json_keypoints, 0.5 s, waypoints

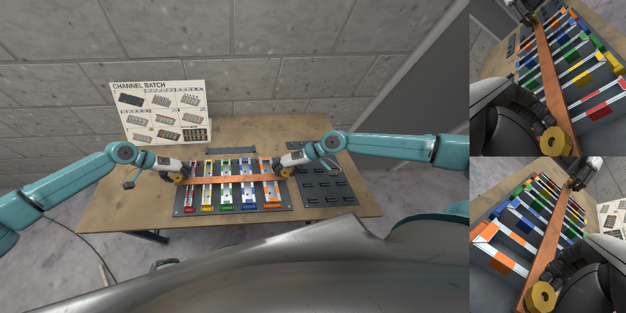R 355 -295 77, 0 -1 -100, 36 93 -1, 39, tips 15 19 124, 21 74 125, 4 74 125. L 443 125 79, 0 1 -100, -5 100 1, 39, tips 16 -20 124, 22 -74 125, 4 -74 125. Base. Head -15 55. Camera 110 -18 638, 55 -15 -82, -26 -97 0
{"right": {"points": [355.2, -294.1, 196.7, 344.2, -322.5, 76.9, 365.6, -267.0, 76.5], "thumb": [15.1, 19.4, 124.3], "index": [21.4, 73.6, 125.2], "middle": [4.0, 74.1, 125.5]}, "left": {"points": [443.4, 123.9, 198.6, 441.8, 154.5, 78.9, 444.9, 95.6, 78.3], "thumb": [15.6, -19.9, 124.3], "index": [21.6, -73.9, 125.3], "middle": [3.9, -73.8, 125.4]}, "base": [0.0, 0.0, 0.000], "head": [-0.261, 0.961]}

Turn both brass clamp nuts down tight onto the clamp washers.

{"right": {"points": [353.6, -295.0, 198.1, 367.3, -321.1, 78.0, 339.7, -268.1, 78.2], "thumb": [15.3, 18.9, 124.4], "index": [21.3, 73.0, 125.1], "middle": [4.0, 74.2, 125.4]}, "left": {"points": [444.4, 123.2, 198.1, 420.1, 142.0, 78.4, 467.1, 106.3, 77.8], "thumb": [15.5, -20.0, 124.3], "index": [21.6, -74.0, 125.2], "middle": [4.0, -73.1, 125.3]}, "base": [-0.1, 0.1, 0.000]}
